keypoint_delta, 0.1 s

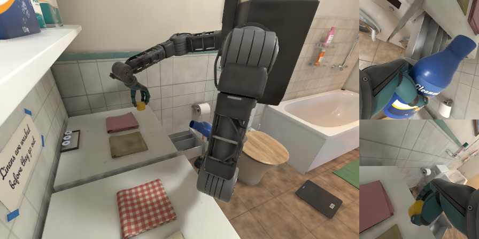R -214 408 845, -2 100 -6, 54 6 84, 42, tips 15 17 124, 22 71 125, 4 75 126, -12 70 122. L 212 561 795, -1 14 99, 49 -87 13, 53, tips 16 -13 124, 20 -82 125, 4 -81 125, -13 -83 122. Base. Camera 1439, 1 52 86, 100 -3 0

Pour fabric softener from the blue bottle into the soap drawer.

R511451501511502517494498493t500507499i500497499m500497499r499498499 L501506500492505497516485503t504467492i500520497m501513497r501506499 B500500500
